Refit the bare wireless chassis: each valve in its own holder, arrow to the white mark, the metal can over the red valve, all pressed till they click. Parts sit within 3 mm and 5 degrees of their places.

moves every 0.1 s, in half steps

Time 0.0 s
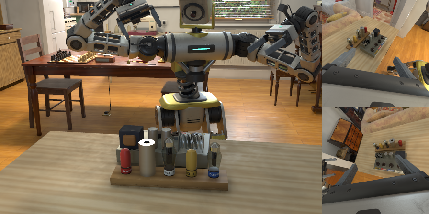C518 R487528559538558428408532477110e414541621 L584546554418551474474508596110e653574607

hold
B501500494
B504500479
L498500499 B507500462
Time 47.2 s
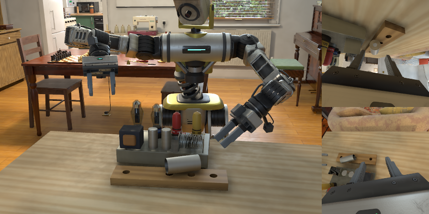C518 R456571512513567427402500482057e414539615 L543605493426565483514490401058e612583568

L468524491522484506500
L472522493514488503500
L478518494506494501500
L488512498
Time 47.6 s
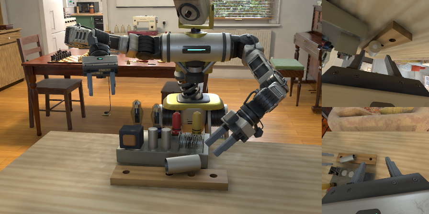C518 R456571512513567427402500482057e414539615 L537610491425564484523503403058e605583566

hold
hold
hold
hold
L494506499502500501500
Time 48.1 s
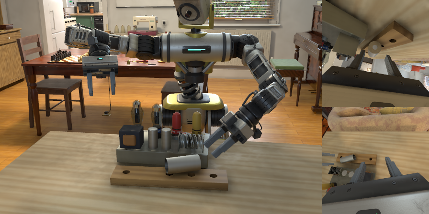C518 R456571512513567427402500482057e414539615 L537610491425564484523502403058e605583566

L485512498504500500500
L470522497506500501500
L459532495508500502500
L460534493
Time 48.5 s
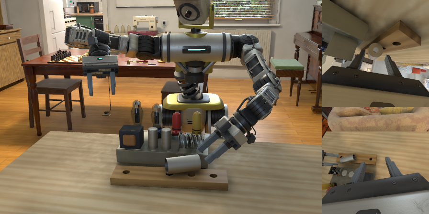C518 R456571512513567427402500482057e414539615 L531615490424564487522507403058e597581565

L466528495
L475522495
L483516497
hold
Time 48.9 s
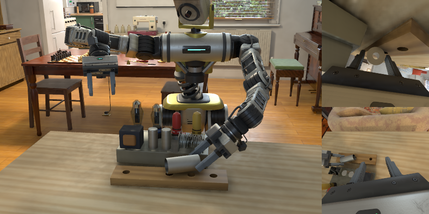C518 R456571512513567427402500482057e414539615 L525620490424564488522508403058e589579564

hold
L500500500501500498460
L500500500501500498460
L498500499500500500460
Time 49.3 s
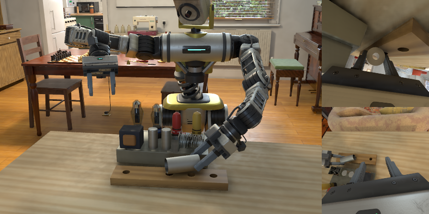C518 R456571512513567427402500482057e414539615 L524621489425565488522508403046e589579564

L500500500500500500490
L500500500500500500490
L500500500500500500490
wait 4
L500486500
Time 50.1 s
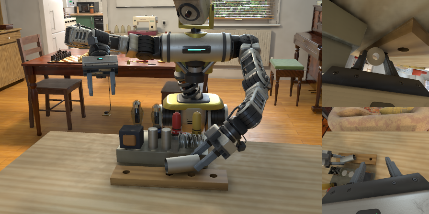C518 R456571512513567427402500482057e414539615 L524620489425565488523508403046e589579564

L500472500
R500500500 L500454500495504497500
L500442500490510494500
L501446503484518491500
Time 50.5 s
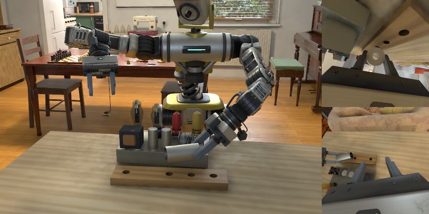C518 R456571512513567427402500482057e414539615 L524610489426566488517502402046e592576563

L500456504481522489500
L498462503479524488500
L498464503477526487500
L497466505477526487500
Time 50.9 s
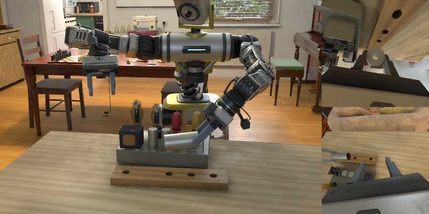C518 R456571511513567427402500482057e414539615 L524602490430571490500487401046e591570562

L498466508477524487500
L497466510477524487500
L496468511477524487500
L495468513478526485500e496488500
